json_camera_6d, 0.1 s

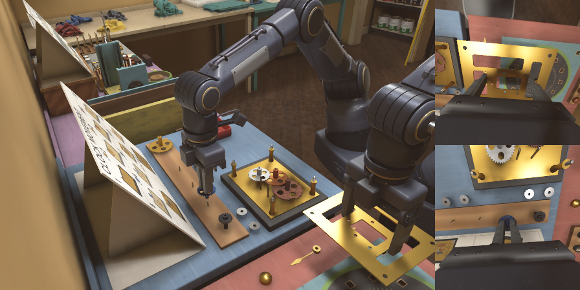R -26 89 738, 5 83 55, 49 46 -74, 11. L 264 143 574, 5 83 55, 50 46 -74, 88. Base. Camera 553, -5 -83 -55
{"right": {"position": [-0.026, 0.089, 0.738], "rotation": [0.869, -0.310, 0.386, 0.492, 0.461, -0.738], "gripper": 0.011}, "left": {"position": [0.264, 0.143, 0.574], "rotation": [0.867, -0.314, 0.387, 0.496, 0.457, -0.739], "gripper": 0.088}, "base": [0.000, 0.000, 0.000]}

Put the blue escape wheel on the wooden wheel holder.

{"right": {"position": [-0.025, 0.091, 0.740], "rotation": [0.869, -0.309, 0.386, 0.492, 0.461, -0.739], "gripper": 0.000}, "left": {"position": [0.264, 0.142, 0.573], "rotation": [0.867, -0.314, 0.388, 0.496, 0.456, -0.739], "gripper": 0.078}, "base": [0.000, 0.000, -0.001]}
